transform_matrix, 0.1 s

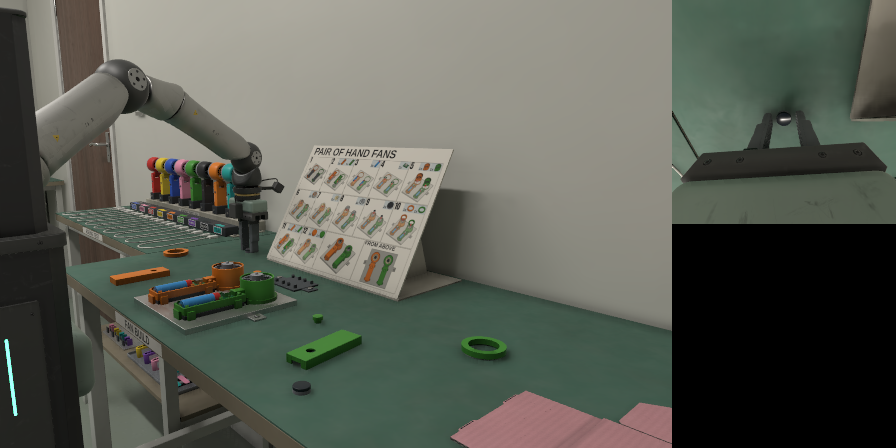R 298 -601 15, 0 0 -100, -100 0 0, 34. Base. Camera -834 82 304, 75 -64 -18, -65 -76 -1
matrix: -0.005 -1.000 0.000 0.298 -1.000 0.005 0.001 -0.601 -0.001 0.000 -1.000 0.015; gripper: 0.034
base: 0.000 0.000 0.000

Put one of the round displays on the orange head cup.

gripper: 0.000
